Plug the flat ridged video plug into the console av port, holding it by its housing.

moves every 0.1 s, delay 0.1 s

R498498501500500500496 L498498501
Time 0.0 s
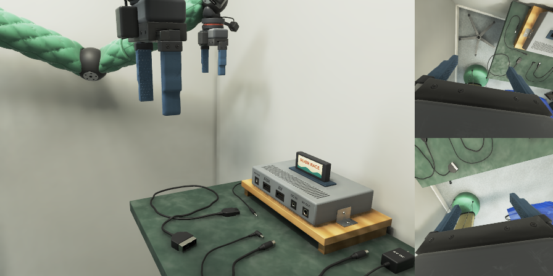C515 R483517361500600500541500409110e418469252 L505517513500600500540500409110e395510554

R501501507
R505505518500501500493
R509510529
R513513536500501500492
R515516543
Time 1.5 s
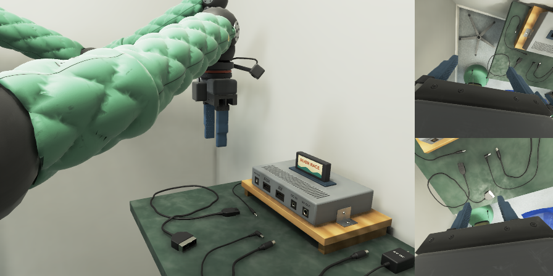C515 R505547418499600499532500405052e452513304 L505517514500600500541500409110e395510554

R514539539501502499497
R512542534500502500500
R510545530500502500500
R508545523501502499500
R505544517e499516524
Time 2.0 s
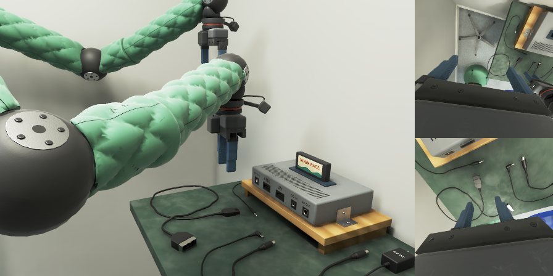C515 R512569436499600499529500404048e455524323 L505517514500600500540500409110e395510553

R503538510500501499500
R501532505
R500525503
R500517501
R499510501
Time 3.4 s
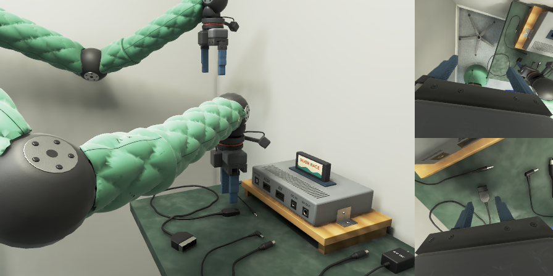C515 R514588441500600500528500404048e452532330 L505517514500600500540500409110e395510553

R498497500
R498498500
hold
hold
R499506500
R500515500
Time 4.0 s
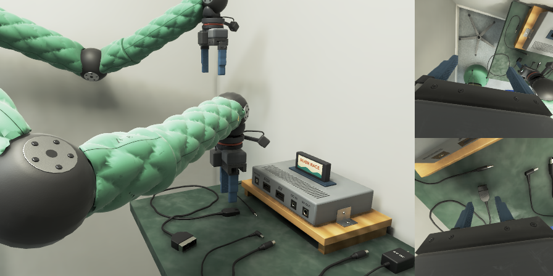C515 R514588441500600500528500404048e452532330 L505517514500600500540500409110e395510553

R500521500
R500520500
R500516499
R500511500
R499504500
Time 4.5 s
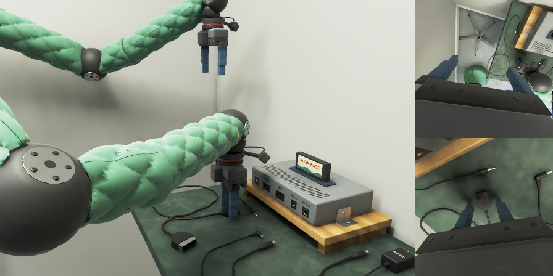C515 R514598440500600500528500404048e450535331 L505517514500600500541500409110e395510553

hold
hold
R499498501500500500460
R499499501500500500460
R499499500500500500460
R499498500500500500473
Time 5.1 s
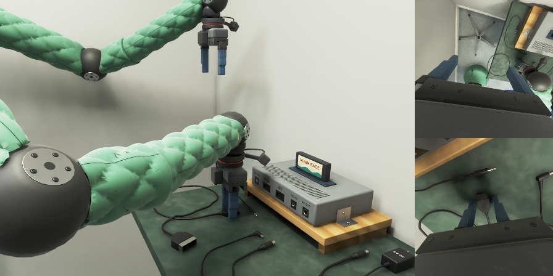C515 R514599441500600500528500404027e450535331 L505517514500600500541500409110e395510553

hold
hold
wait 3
R498492500
R499484500
R502476498500499500500
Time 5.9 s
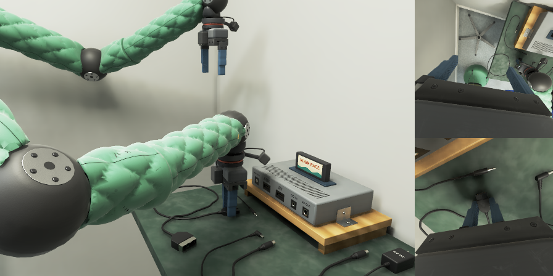C515 R514598440500600500528500404025e450535331 L505517514500600500540500409110e395510553

R505474495500497500500
R513475487500496500500e510486498
R520478481500494500500e510484496
R526484478500494500500e509486497
R528490479500494500500e508489501
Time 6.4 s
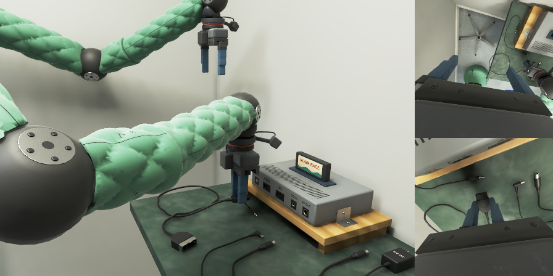C515 R521587434500600500534500406025e453529327 L505517514500600500541500409110e395510553

R527493484500495500500
R524494491500496499500
R519495498
R515497502
R509498504
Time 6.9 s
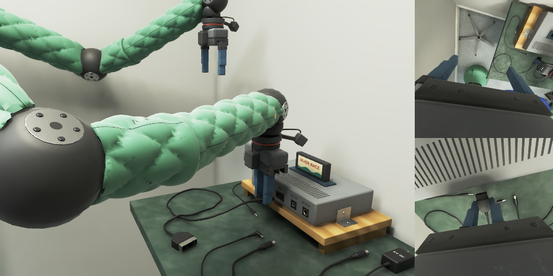C515 R534584429500600500540500409025e456524327 L505517514500600500541500409110e395511554

R505498503
R503498501
R502498501
hold
hold
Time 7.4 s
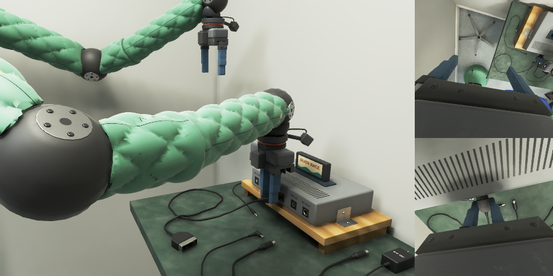C515 R537585430500600500540500409025e457524329 L505517514500600500540500409110e395511554

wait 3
R500498501
R501498501500500501500
hold
R500497501
R501498502
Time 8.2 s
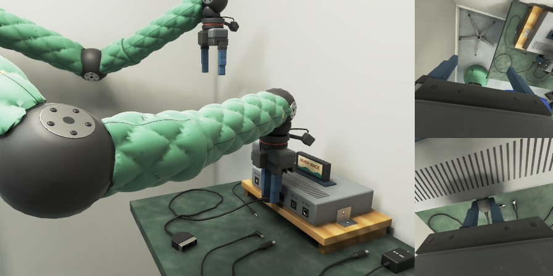C515 R538584430499600500540501409025e458524330 L505517514500600500540500409110e395511554

R502498502
R503498502
R504498503
R505498503
R505498504
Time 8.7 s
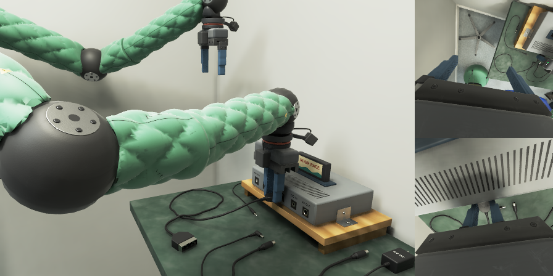C515 R540584431499600500540501409025e459524332 L505517514500600500540500409110e395511554

R506498504
R507498504500499499500
R507498504
R504498503500500499500
R502498502 L499499500
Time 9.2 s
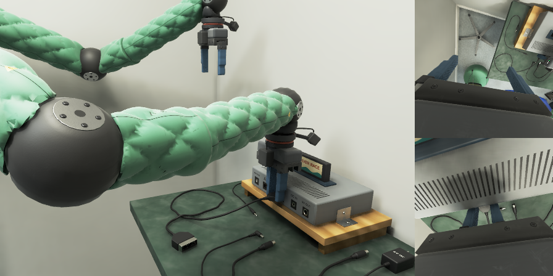C515 R541584431498600499541500409025e460523335 L505517514500600500540500409110e395510553

R500498501
R498498500
R497498500
hold
L497498500
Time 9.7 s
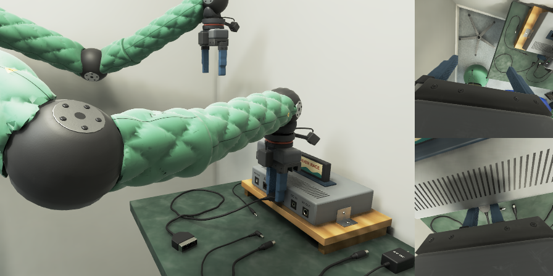C515 R541584431499600500541500409025e459523334 L506517514500600500541500409110e395511553

hold
hold
R497498501500500500523
L498498501
hold
R498498500
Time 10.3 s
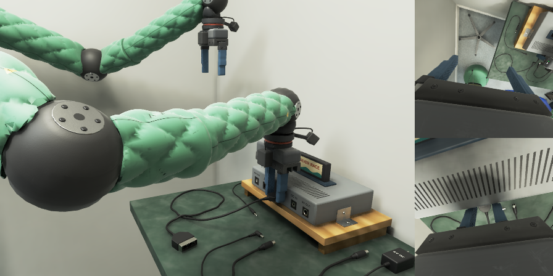C515 R541584431500600500541500409033e459524334 L505517514500600500540500409110e395511554

R499496499
R497489499 L499499500
R495479499
R490470497
R486465495e504490494
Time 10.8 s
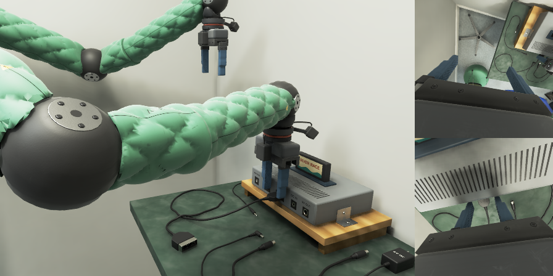C515 R539579431499600500541500409048e459523332 L505517514500600500540500409110e395511553

R482464492e503489490
R480466491 L498498500
R480473492
R483479494
R490488497
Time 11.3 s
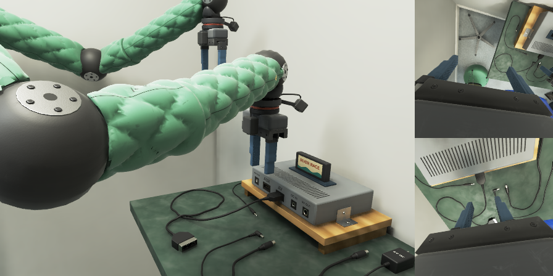C515 R531564427500600500541500409048e459518323 L505517514500600500541500409110e395511553

hold
L498498501
L498498501
hold
R498498500
hold
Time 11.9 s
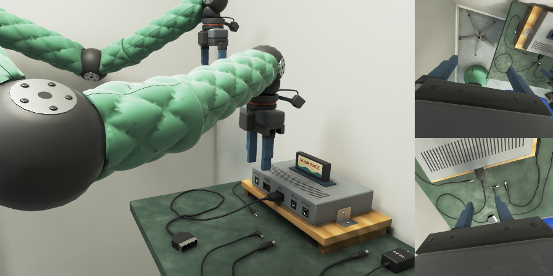C515 R529562426499600500541500409048e458517321 L505517514500600500540500409110e395511554

hold
hold
hold
hold
hold
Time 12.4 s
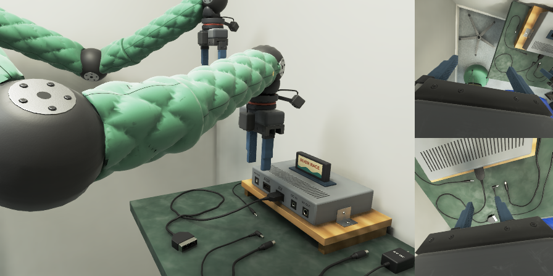C515 R529562426499600500541500409048e458517321 L505517514500600500540500409110e395511554

hold
hold
hold
hold
hold
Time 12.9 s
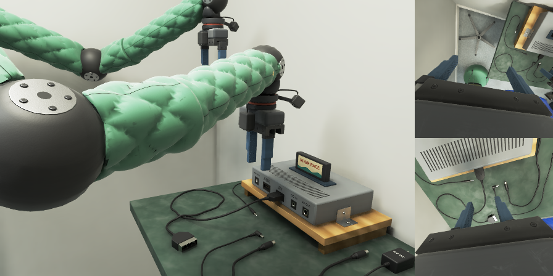C515 R529562426499600500541500409048e458517321 L505517514500600500541500409110e395511554

done
